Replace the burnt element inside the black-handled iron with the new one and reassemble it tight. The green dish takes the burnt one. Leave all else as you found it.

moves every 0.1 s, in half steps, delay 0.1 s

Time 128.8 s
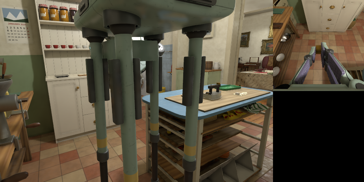C512 R423500536462567564586500551013e530489512

B497499502
B491496506
B483493512
B475489518
B468485523
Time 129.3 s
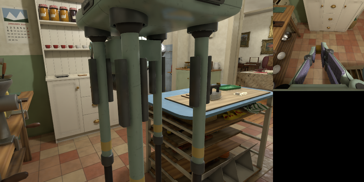C512 R424500529460567563584500553013e532489508

B461482528
B455479532
B451477535
B447475539
B444473541
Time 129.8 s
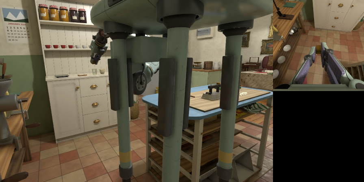C512 R432500503452567557577500564013e542489496

B440471544
B438470545
B438470545
B438469545
B439470545
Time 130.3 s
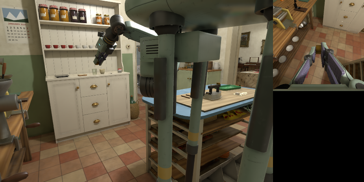C512 R446500473444567549566500575013e554489484

B442472543
B446474539
B450476536
B453478534
B460481529
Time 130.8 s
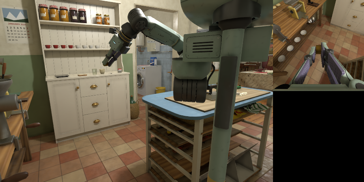C512 R466500444436566539553500585013e572489472

B466484525
B473488520
B481491514
B488495508
hold
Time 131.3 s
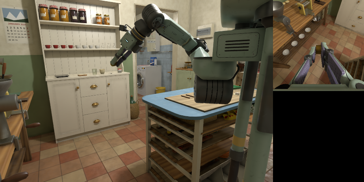C512 R475500433434566535547500588013e580489468

B499499501
B499496500
B496494500
B494492500
B493489500
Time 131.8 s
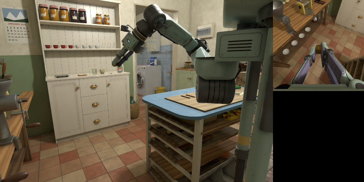C512 R478500434434567535547500588013e582489469

B492487500
B491485500
B489483500
B488481500
B487479500
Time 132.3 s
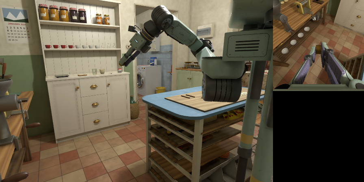C512 R486500439434567535547500588013e591489475

B485477500
B484475500
B483473500
B483471500
B481469500
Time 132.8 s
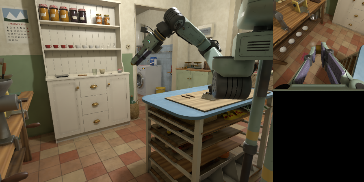C512 R499500447434567535547500588013e602489481

B480467499
B479466499
B478465500
B477463500
B476463500
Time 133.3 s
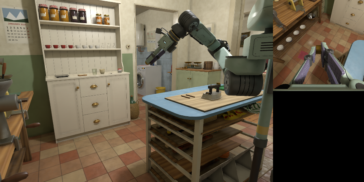C512 R518500458434567535547500588013e621489492

B476462500
B475459500
B474458500
B473457500
B473457500
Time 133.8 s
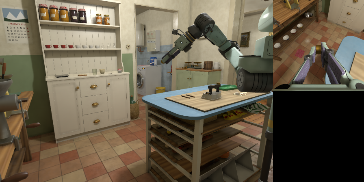C512 R541500471434567535547501588013e643489505

B472455499
B472455499
B472454500
B472455500
B472455500
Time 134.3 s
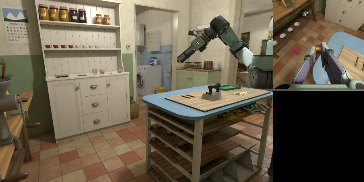C512 R569500487434567535547500588013e673489522

B472455500
B472455500
B472455500
B472455500
B472456499
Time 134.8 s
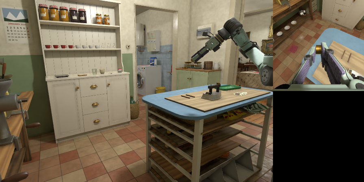C512 R594500502434567535547500588013e699489537

B472455499
B473456500
B473456500
B474458500
B474459500
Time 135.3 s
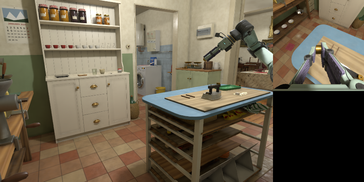C512 R619500517434567535547500588013e724489551

B474459500
B476461500
B477462500
B477463499
B478465499
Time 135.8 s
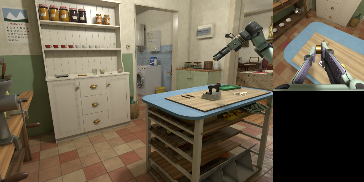C512 R639500528434567535547500588013e742489561

B479466500
B480468500
B481470500
B482471500
B483472500
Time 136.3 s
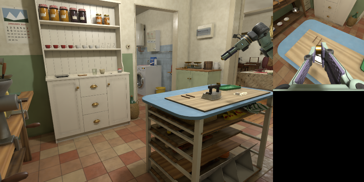C512 R659500539434567535548500588013e764489574

B484474500
B485477500
B486479500
B488481500
B490483500
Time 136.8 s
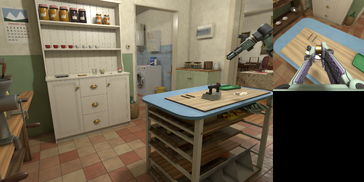C512 R672500547434567535548500588013e777489581

B491484500
B492487500
B493489500
B495492500
B496494500
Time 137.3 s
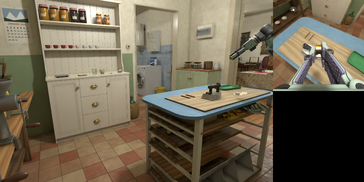C512 R679500551434567535548500588013e784489585

B497496500
hold
hold
hold
hold
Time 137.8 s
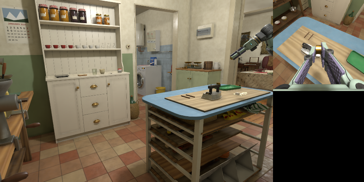C512 R680500551434567535548500588013e785489586

hold
R481510494504496496500
R461522487512490489500
R436534478519484485500e410492505
R418542472523480480500e372508509
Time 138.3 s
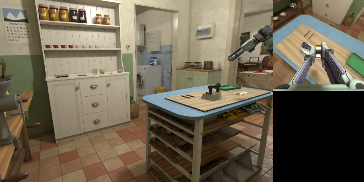C512 R675504550436568536543492590013e781487585

R409548470524478476500e367506499
R408548468524476476500e380496484
R408546468526476477500e381510480
R408548468524476476500e387512474
R409548470521476476500e402502466
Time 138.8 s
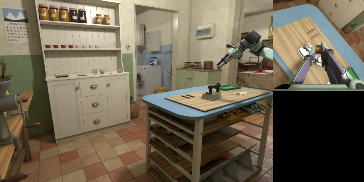C512 R647518541446574540516462591013e740488582

R412548469521474476500
R413554471521474476500
R415562472521472476500
R424572474521472473500
R436580478521472473500
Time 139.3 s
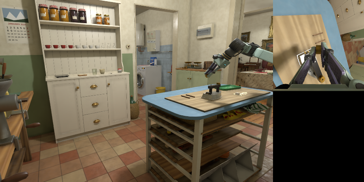C512 R626532534453577542486446583013e721489572

R447590482518472473500
R455596484517472475500
R465600488516474476500
R472602489513478479500
R484592494508488488500
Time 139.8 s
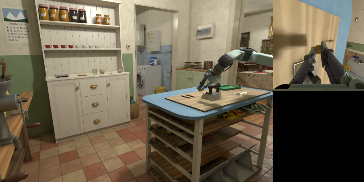C512 R613558530462580546454441566013e705497562

R494576497
R500550500
R501528499
hold
R500502500499498499500
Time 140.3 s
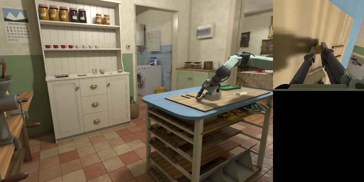C512 R612573529463580546450441563013e700505560

hold
hold
R500500500500500500510
R500500500500500500509
hold
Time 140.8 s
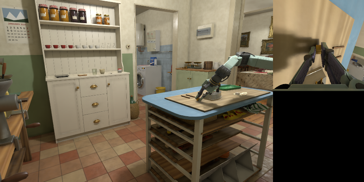C512 R612573529463581546449441563020e701505560

hold
R501500499
R503496497
R504492496
R505486494
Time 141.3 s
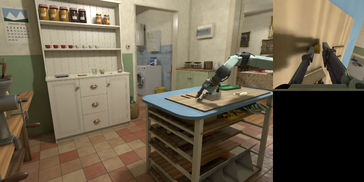C512 R612572529463581546449441563023e701505560

R509482490
R513474485
R515466481
R517458478
R519460476e503484497
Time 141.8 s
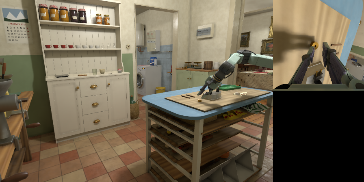C512 R616564524463581545449441563023e702500559

R512474487
R504492496
R500500500
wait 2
R500500500500500500523
hold
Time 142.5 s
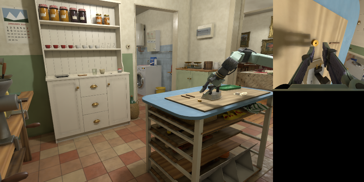C512 R617560522463581546449441563023e702499559

hold
hold
hold
hold
R500492500495510503500
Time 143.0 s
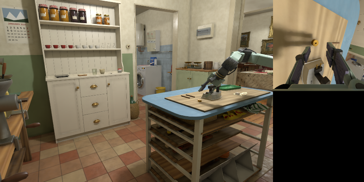C512 R617560522463581546449441563046e702499559

R500476500484524509500
R504458501473544516500
R510442507462566522500
R518436516456580525500
R530442527456584522500
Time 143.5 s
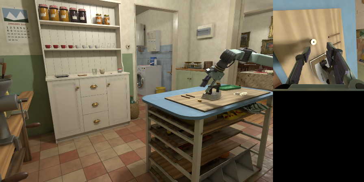C512 R620548524469587538496459591046e705498562

R542454535459586519500
R548464540460588518500
R552476544461590516500
R555488547464590513500
R558494549466592508500e557488538
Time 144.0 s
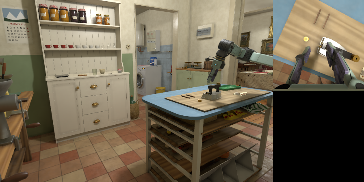C512 R633539535480595524572498569046e716499573

R559498551469594505500e561484536
R559498551470594503500
R559500551472596502500
R559500551476594497500
R558500549478594494500
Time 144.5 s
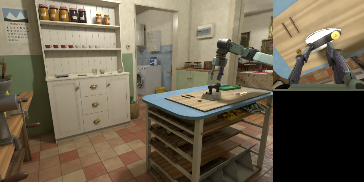C512 R649539548492599509599509486046e733498582

R552498544483586492500
R542498535485566492500
R525500520493540493500e526486504
R510500509
hold
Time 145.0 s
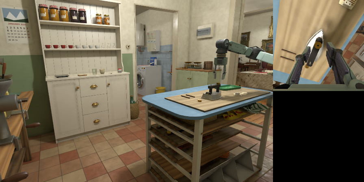C512 R659538556500600500578500438046e742496586

R500500500500500500500
hold
hold
R497514500500498500492
R496530502
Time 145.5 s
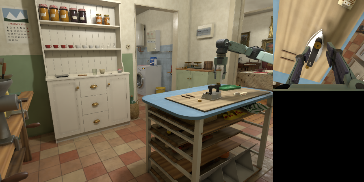C512 R659539556500600500579500438045e742496586

R496538502500500500500
R497538500
R500532500
R500522500
hold
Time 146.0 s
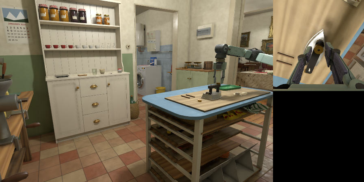C512 R658548556500600500579500438038e742500587

hold
hold
R500500500500490500476
R501500501500474500500
R501500501500438500500
